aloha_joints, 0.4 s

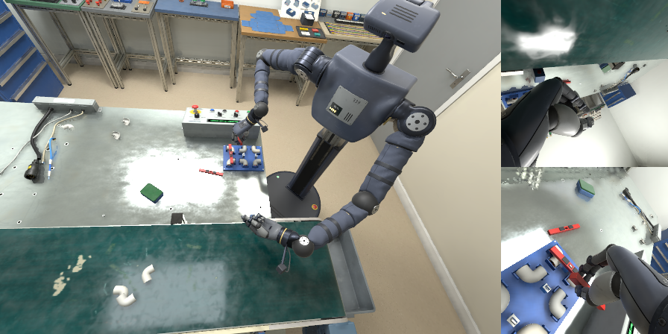R joints -37 61 -9 133 3 -68 79, 305 -356 126, -5 -1 -100, 90 -43 -4, 8, tips 15 34 124, 24 57 125, 7 58 125, -10 42 56, -22 41 51. L joints 40 13 -31 57 101 -62 102, 648 -6 266, 22 -91 35, -1 35 93, 0, tips 15 -36 125, 16 -58 126, 7 -44 74, -10 -40 66, -21 -40 59. Torso joints 823. Base. Camera 899 121 1011, -48 -30 -83, -67 73 13
[0.699, 0.228, -0.546, 0.997, 1.757, -1.090, 1.781, 0.00, 0.015, -0.036, 0.125, 0.016, -0.058, 0.126, 0.007, -0.044, 0.074, -0.010, -0.040, 0.066, -0.021, -0.040, 0.059, -0.649, 1.070, -0.150, 2.330, 0.050, -1.179, 1.379, 0.09, 0.015, 0.034, 0.124, 0.024, 0.057, 0.125, 0.007, 0.058, 0.125, -0.010, 0.042, 0.056, -0.022, 0.041, 0.051, 0.823, 0.000, 0.000, 0.000]

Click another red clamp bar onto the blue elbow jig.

[0.700, 0.228, -0.545, 0.996, 1.758, -1.091, 1.780, 0.00, 0.015, -0.036, 0.125, 0.016, -0.058, 0.126, 0.007, -0.044, 0.074, -0.010, -0.040, 0.066, -0.021, -0.040, 0.059, -0.203, 0.893, -0.465, 2.301, 0.013, -1.397, 1.061, 0.00, 0.016, 0.043, 0.121, 0.023, 0.052, 0.124, 0.006, 0.054, 0.124, -0.011, 0.042, 0.057, -0.021, 0.041, 0.051, 0.823, 0.000, 0.000, 0.000]
